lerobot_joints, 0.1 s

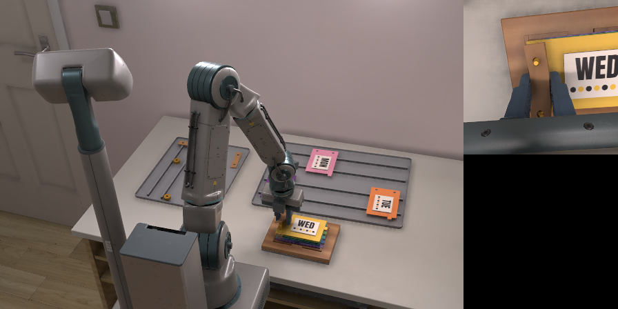R joints -7 19 -33 142 45 20 117, 377 -115 71, 14 1 -99, -5 -100 -2, 20. Torso joints 499. Base. Camera -898 -452 1285, 75 29 -59, 31 -95 -6
{"j1.pos": -7.4, "j2.pos": 19.4, "j3.pos": -32.9, "j4.pos": 141.6, "j5.pos": 45.2, "j6.pos": 20.4, "j7.pos": 117.3, "grip.pos": 18, "t1.pos": 499.2, "forward.pos": 0.0, "left.pos": 0.0, "turn_left.pos": 0.0}

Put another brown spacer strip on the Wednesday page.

{"j1.pos": -7.0, "j2.pos": 19.7, "j3.pos": -32.4, "j4.pos": 141.6, "j5.pos": 45.8, "j6.pos": 20.2, "j7.pos": 116.8, "grip.pos": 32, "t1.pos": 498.9, "forward.pos": 0.0, "left.pos": 0.0, "turn_left.pos": 0.0}
